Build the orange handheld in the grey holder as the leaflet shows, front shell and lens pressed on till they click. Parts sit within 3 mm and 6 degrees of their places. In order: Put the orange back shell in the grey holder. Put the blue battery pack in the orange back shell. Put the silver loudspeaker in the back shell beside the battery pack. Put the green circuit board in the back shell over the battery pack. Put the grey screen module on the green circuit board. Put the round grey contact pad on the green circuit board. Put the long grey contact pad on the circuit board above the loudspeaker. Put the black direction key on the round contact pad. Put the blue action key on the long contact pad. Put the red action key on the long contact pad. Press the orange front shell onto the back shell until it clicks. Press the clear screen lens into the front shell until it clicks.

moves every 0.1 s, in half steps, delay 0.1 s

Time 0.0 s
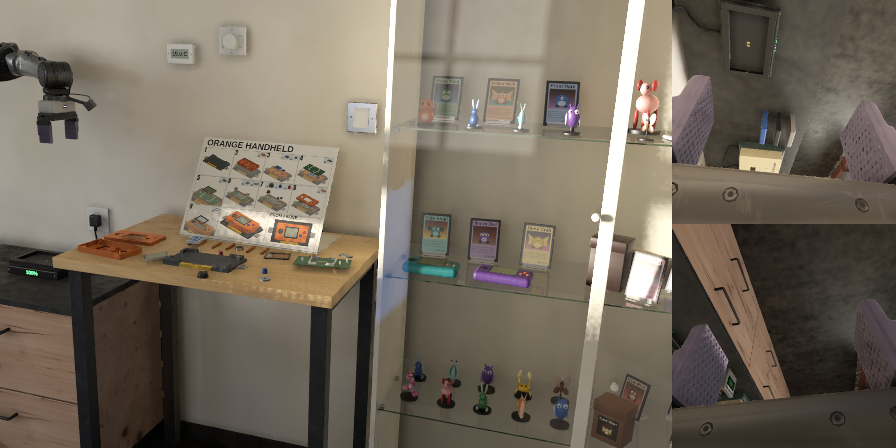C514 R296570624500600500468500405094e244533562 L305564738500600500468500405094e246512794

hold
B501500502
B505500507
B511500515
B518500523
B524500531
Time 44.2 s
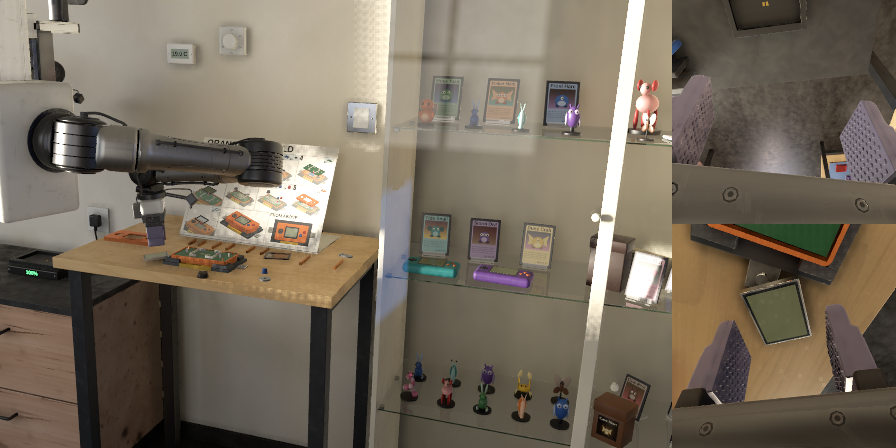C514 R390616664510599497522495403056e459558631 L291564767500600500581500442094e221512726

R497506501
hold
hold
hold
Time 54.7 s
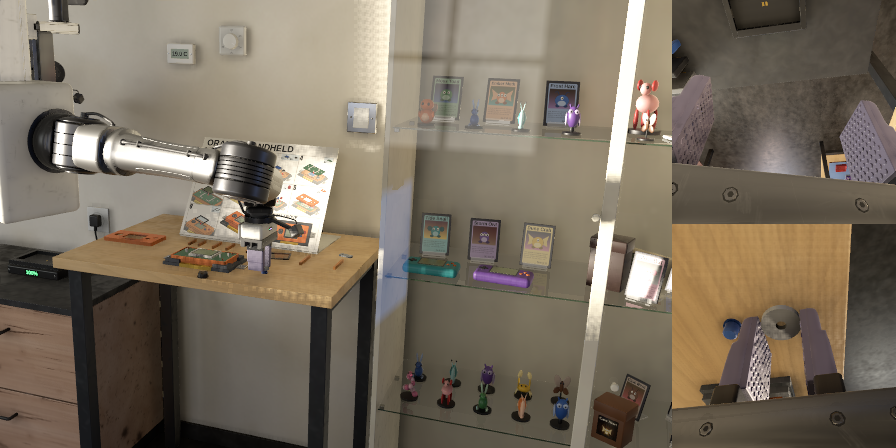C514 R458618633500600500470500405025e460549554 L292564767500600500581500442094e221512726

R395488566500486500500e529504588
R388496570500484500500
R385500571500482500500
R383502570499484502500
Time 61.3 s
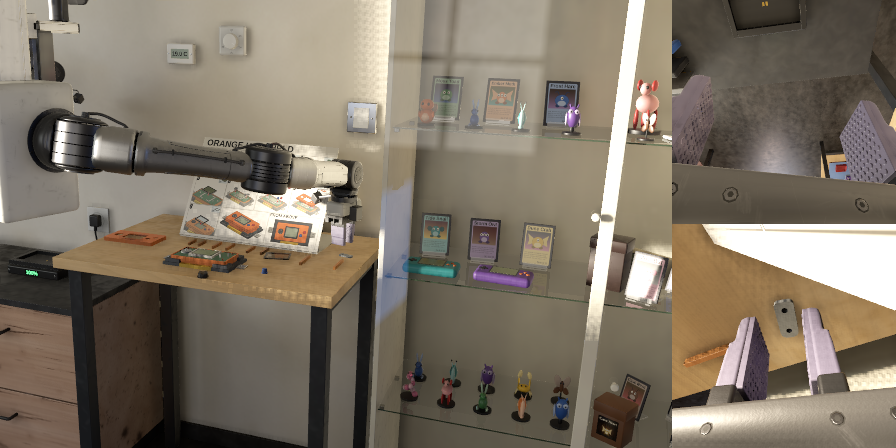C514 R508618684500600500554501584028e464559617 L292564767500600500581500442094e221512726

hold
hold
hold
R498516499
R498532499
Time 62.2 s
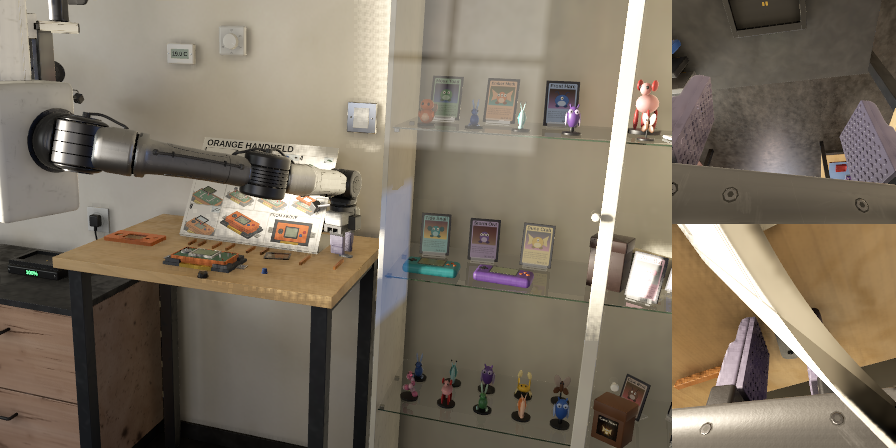C514 R508624685500600500554500584028e463562618 L292564767500600500581500442094e221512726

hold
hold
R500500500500498500485
hold
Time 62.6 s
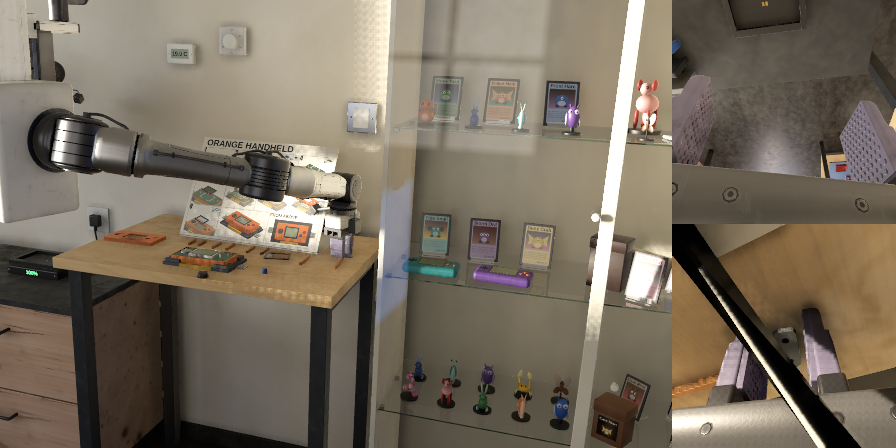C514 R508626685500600500554500584028e463563618 L292564767500600500581500442094e221512726

hold
hold
hold
hold
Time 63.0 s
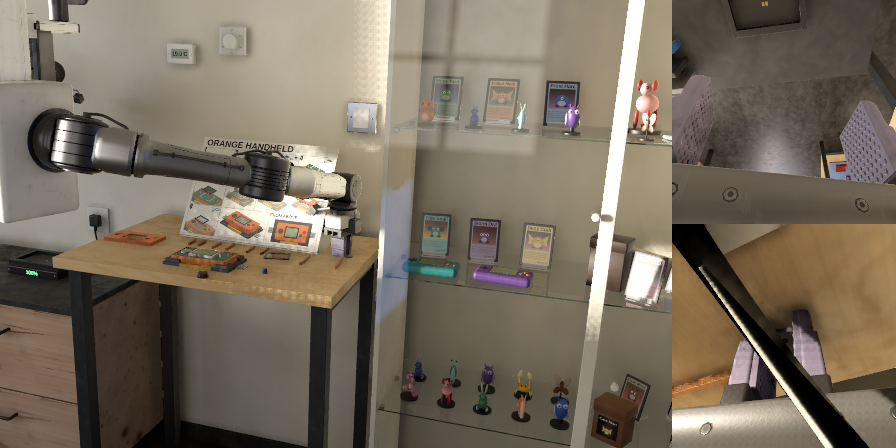C514 R508626685500600500554500584016e463563618 L292564767500600500581500442094e221512726

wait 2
R500490500
R494478498500498500500
R473456490500490500500
R448444478500480500500e522464433
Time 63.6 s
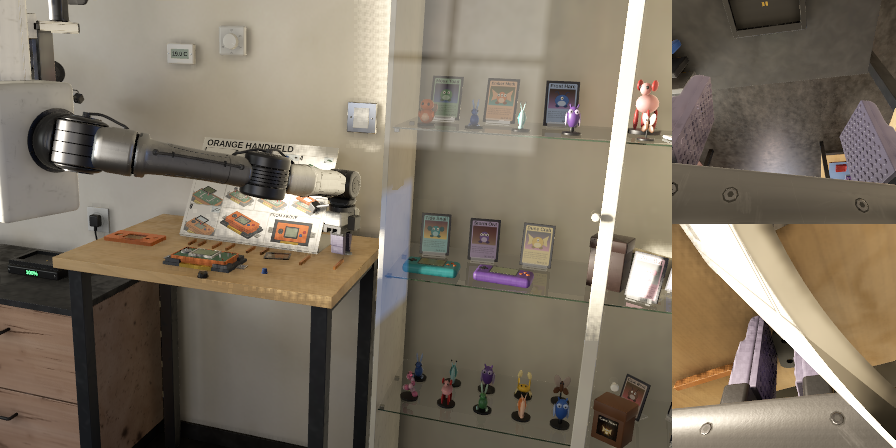C514 R507623684500600500552500585016e463562617 L292564767500600500581500442094e221512726

R416452464500466500500
R389472454499456502500
R375488450499450502500
R372496448499448502500
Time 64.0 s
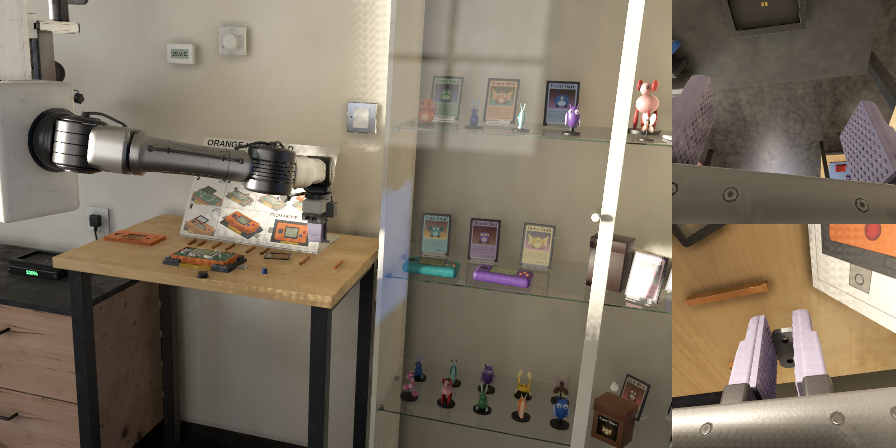C514 R488614677501600500529500596016e467556601 L292564767500600500581500442094e221512726

R372500448499448502500
R373502449499448502500
R372502451501448503500
R372502451501448503500e498494466
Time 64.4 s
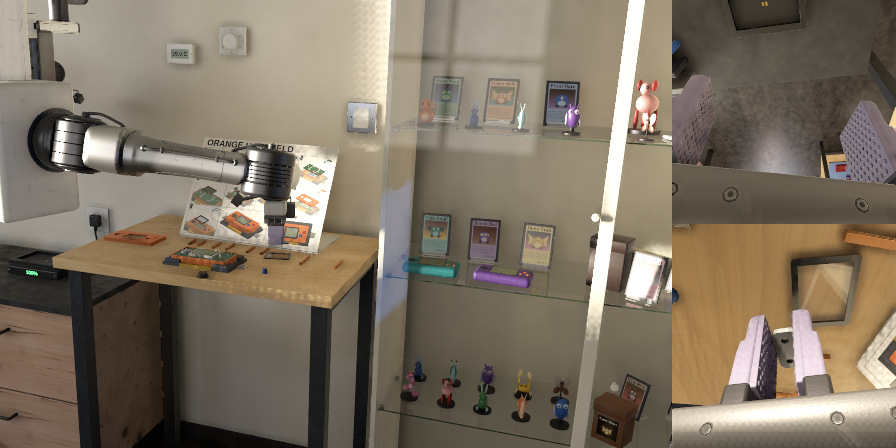C514 R462614667501600500493500600016e468555587 L292564767500600500581500442094e221512726

R373500449499448502500
R381502452499452502500
R405508462499462502500
R435512475499474502500
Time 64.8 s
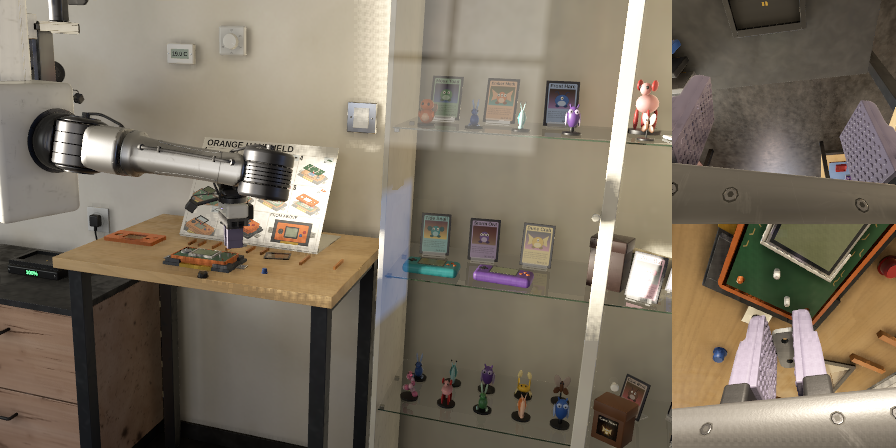C514 R438614657501600500459500591016e467555582 L292564767500600500581500442094e221512726

R467512488499486502500
R488510497
hold
hold
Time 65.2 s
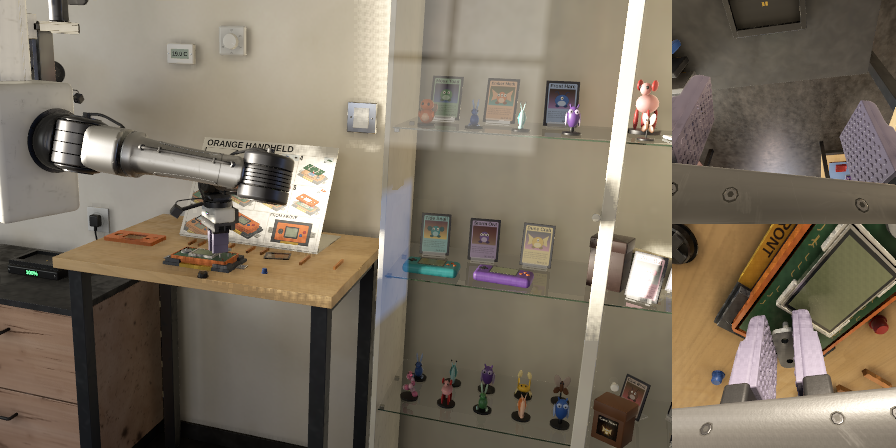C514 R432617654500600500452500587016e467557582 L292564767500600500581500442094e221512726

hold
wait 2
R500504500
R502508501
R500508500500498500500
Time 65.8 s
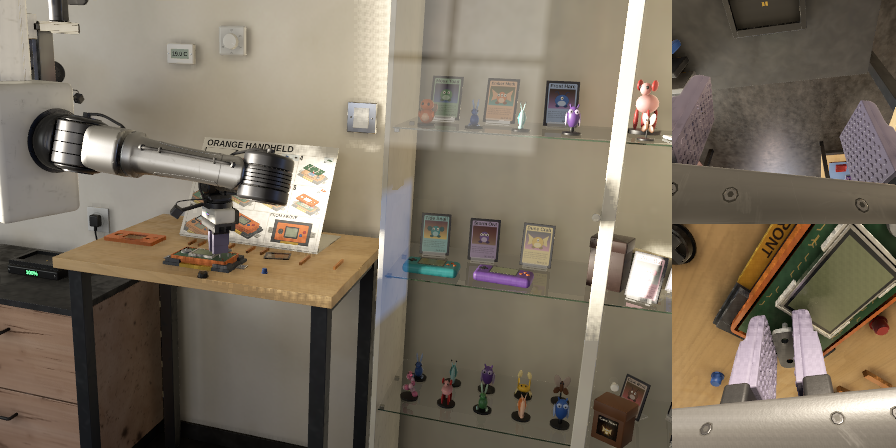C514 R432617654500600500452500588016e467557582 L292564767500600500581500442094e221512726

R500506500
R500506500
R500508500
hold
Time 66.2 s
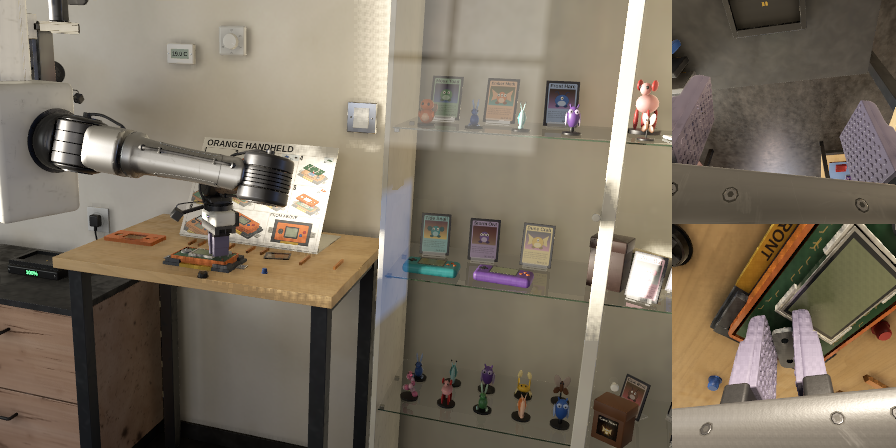C514 R432619655500600500451500587016e467557582 L292564767500600500581500442094e221512726

hold
hold
R500500500500500500505
hold
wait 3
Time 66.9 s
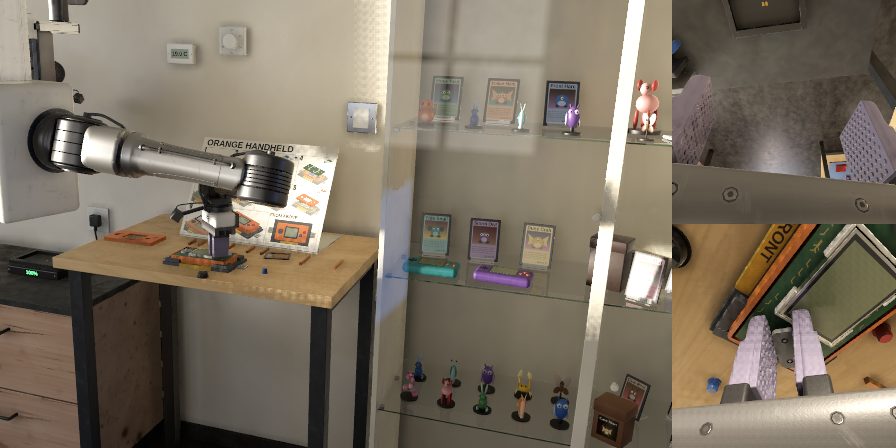C514 R432619654500600500451500587017e467558582 L292564767500600500581500442094e221512726

hold
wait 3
R501492498
R503484495500498500514
R517474478500490500500
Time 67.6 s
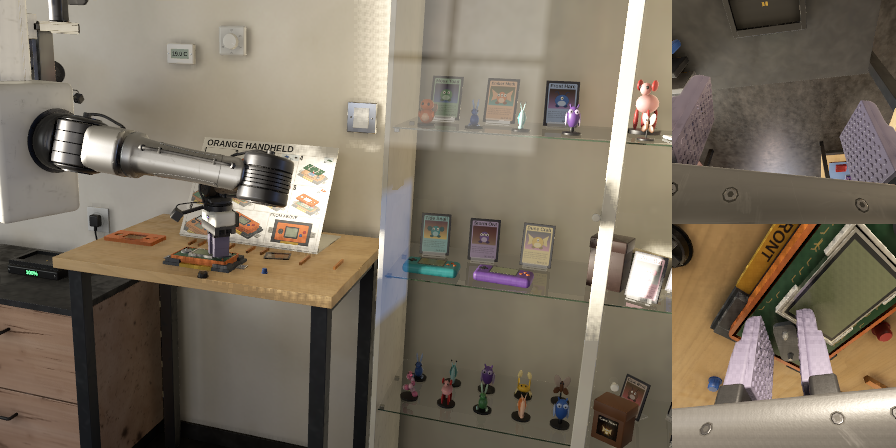C514 R432618654500600500451500587021e467558582 L292564767500600500581500442094e221512726

R534472455500480500500
R552480427500468500500
R564490408500460500500
R570498400500456500500
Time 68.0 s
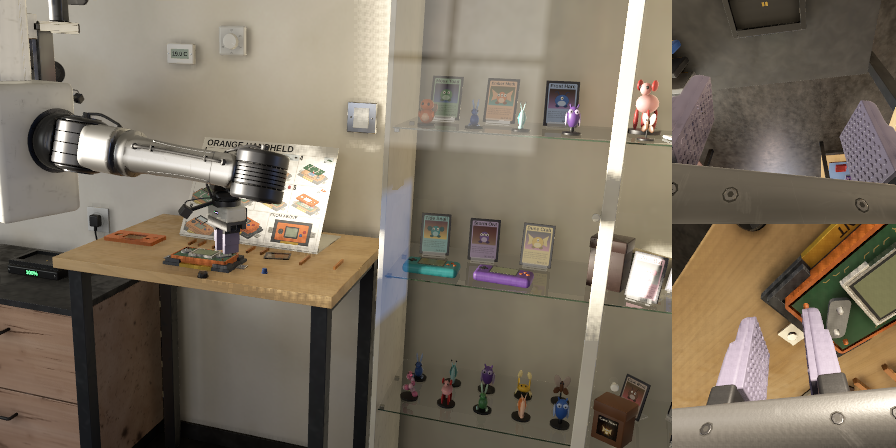C514 R440614643500600500437500577032e465553570 L292564767500600500581500442094e221512726

R569500404500456500500
R555500423500464500500
R537500447500476500500
R518504476500488500500
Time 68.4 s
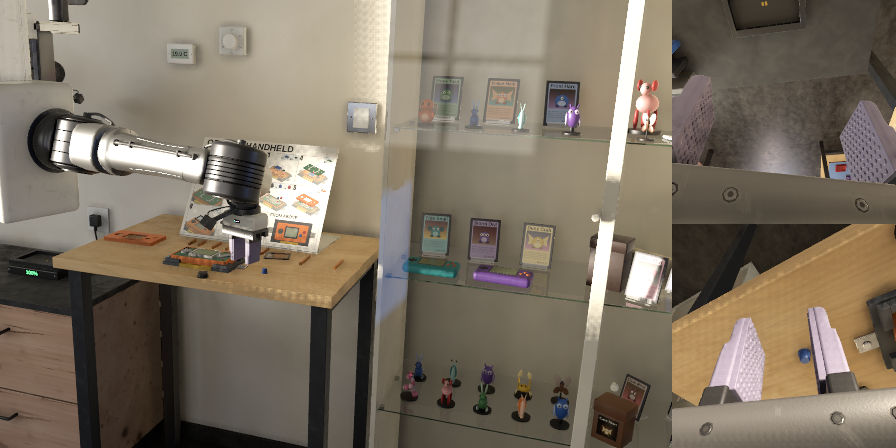C514 R451613627500600500419500559035e457548547 L292564767500600500581500442094e221512726

R507506493
hold
R500504500
hold
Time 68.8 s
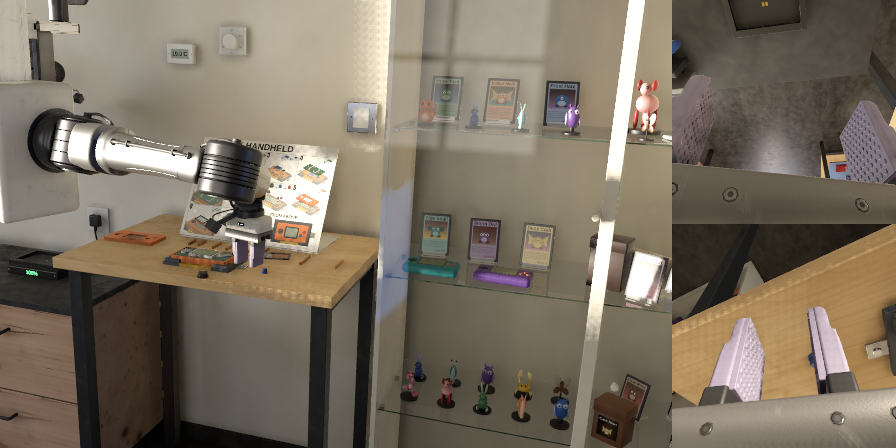C514 R454614623500600500416500554035e455547544 L292564767500600500581500442094e221512726

hold
hold
B498504500
B495515500
B490531500
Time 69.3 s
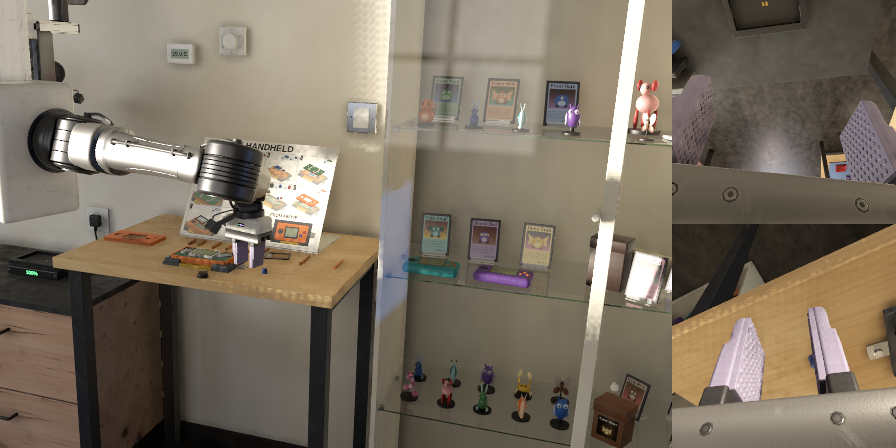C514 R454614623500600500416500555035e455547544 L291564767500600500581500442094e220512726

B486544501
B484551501
B484550500
B486541500
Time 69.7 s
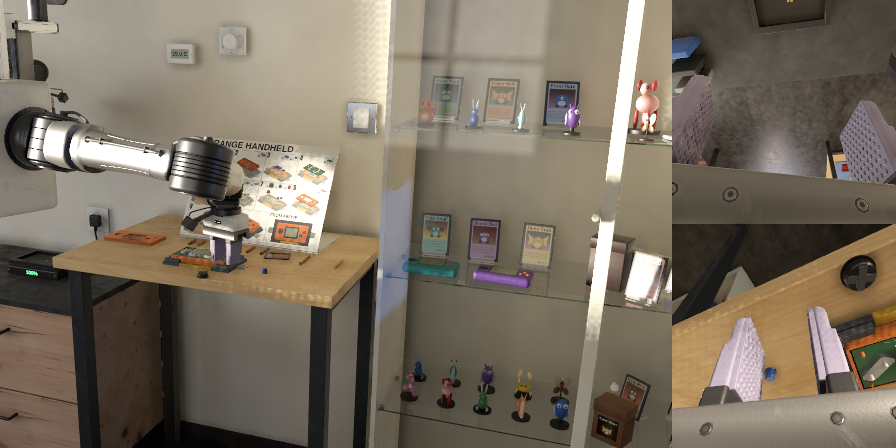C514 R437615629499600500416499554035e439547550 L275564772500600500581500442094e204512731

B491527500
hold
hold
hold
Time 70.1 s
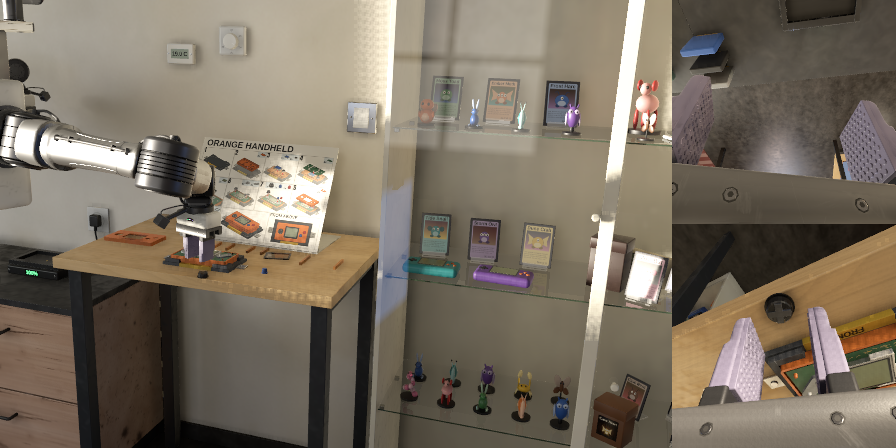C514 R424615633499600500416499554035e427547554 L262564776500600500581500442094e192512735

hold
hold
hold
hold
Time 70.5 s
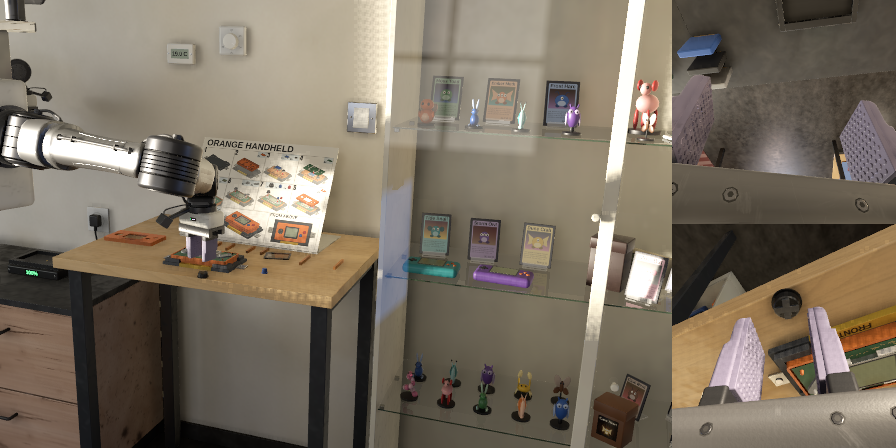C514 R425615633500600500416500554035e427547553 L263564776500600500581500442094e192512735

hold
hold
R497522501500504500500
R497542501500508500500
